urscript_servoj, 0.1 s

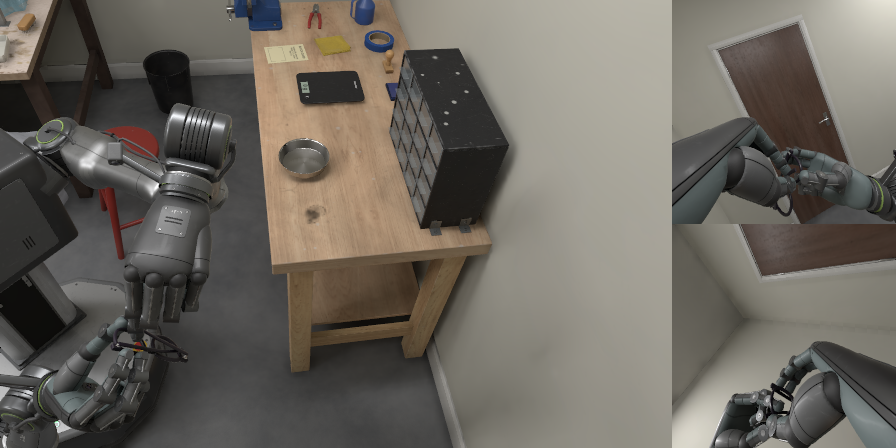R joints 61 2 102 10 -29 115, 736 -21 498, 19 75 64, 90 -39 19, 39, tips 19 26 148, 28 82 149, 8 84 149, -12 51 66, -26 50 61. L joints 100 23 58 68 -92 2, 735 9 509, 9 -50 -86, -59 67 -45, 0, tips 18 -46 148, 19 -66 150, 7 -52 83, -11 -48 74, -25 -47 67. Torso joints 503. Camera 1079 -109 1094, -33 53 -78, 81 59 6
servoj([1.0683, 0.0406, 1.7771, 0.1720, -0.5147, 2.0052]) # right
rq_move(167) # right
set_thumb([0.019, 0.026, 0.148]) # right
set_index([0.028, 0.082, 0.149]) # right
set_middle([0.008, 0.084, 0.149]) # right
set_ring([-0.012, 0.051, 0.066]) # right
set_little([-0.026, 0.050, 0.061]) # right
servoj([1.7460, 0.4029, 1.0112, 1.1846, -1.6048, 0.0321]) # left
rq_move(255) # left
set_thumb([0.018, -0.046, 0.148]) # left
set_index([0.019, -0.066, 0.150]) # left
set_middle([0.007, -0.052, 0.083]) # left
set_ring([-0.011, -0.048, 0.074]) # left
set_little([-0.025, -0.047, 0.067]) # left
set_torso([0.503])

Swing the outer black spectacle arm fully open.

servoj([1.0679, 0.0399, 1.7779, 0.1722, -0.5149, 2.0045]) # right
rq_move(199) # right
set_thumb([0.019, 0.037, 0.146]) # right
set_index([0.027, 0.078, 0.148]) # right
set_middle([0.008, 0.078, 0.147]) # right
set_ring([-0.012, 0.052, 0.066]) # right
set_little([-0.025, 0.049, 0.061]) # right
servoj([1.6955, 0.4401, 1.0154, 1.3121, -1.5139, 0.0796]) # left
set_thumb([0.019, -0.051, 0.147]) # left
set_index([0.020, -0.062, 0.148]) # left
set_middle([0.007, -0.052, 0.082]) # left
set_ring([-0.011, -0.048, 0.073]) # left
set_little([-0.025, -0.048, 0.066]) # left
